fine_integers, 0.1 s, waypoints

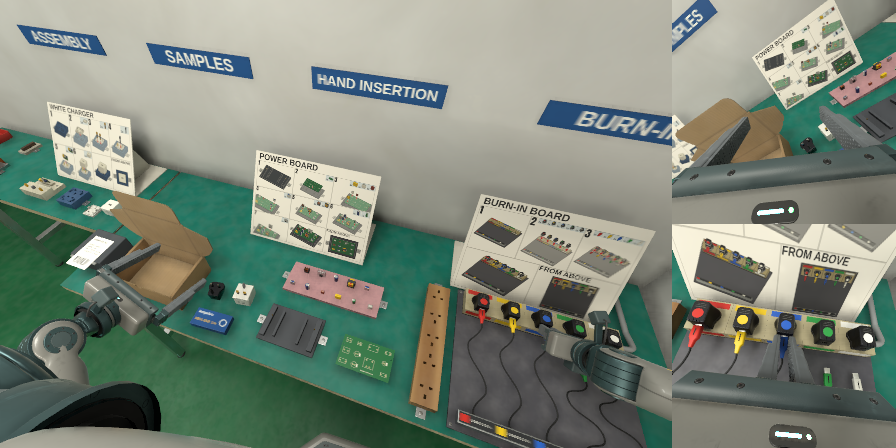R 573 -430 64, 63 -3 -77, -5 -100 0, 15. L 404 488 240, 91 -7 -42, -24 -90 -37, 128. Base. Camera 127 20 840, 64 18 -75, 27 -96 0
57293,-42985,6420,29404,-789,10517,1478,40363,48757,23988,-24225,6197,-15816,12800,0,0,0

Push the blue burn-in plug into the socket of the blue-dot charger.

56961,-42855,6207,29396,-652,10757,0,40388,48808,23953,-24223,6190,-15828,12800,-13,-37,-6
